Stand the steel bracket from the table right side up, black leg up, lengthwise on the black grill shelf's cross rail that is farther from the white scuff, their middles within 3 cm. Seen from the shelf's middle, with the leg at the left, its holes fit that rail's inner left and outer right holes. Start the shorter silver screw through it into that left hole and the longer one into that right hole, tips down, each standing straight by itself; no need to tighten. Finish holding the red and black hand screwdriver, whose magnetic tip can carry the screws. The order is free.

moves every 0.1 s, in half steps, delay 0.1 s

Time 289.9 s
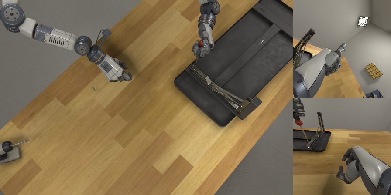C571 R471775375551583520546493412009t518530606i518564608m506543574r490540566l478539559e372717404 L531735375422504437437503578000t566405580i522464565m505467566r488468566l472462570e526701473

L507498493500480500500
L507500495500480500500
L505500495500480500500
L504500497502488500500
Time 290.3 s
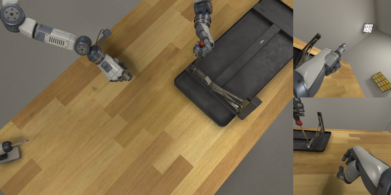C571 R471775375551583520546493412009t518530606i518564608m506543574r490540566l478539559e372717404 L533735373432504427427503568000t566405580i522464565m505467566r488468566l472462570e526699474

hold
hold
hold
L500500498
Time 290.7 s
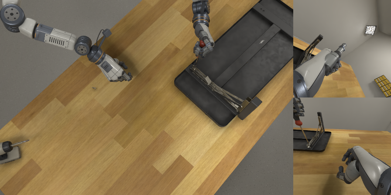C571 R471775375551583520546493412009t518530606i518564608m506543574r490540566l478539559e372717404 L533735373434504425425502566000t566405580i522464565m505467566r488468566l472462570e526698475

L502500498498500500500
L505498503496500503500
L510496509495500505500
L512496512495500507500
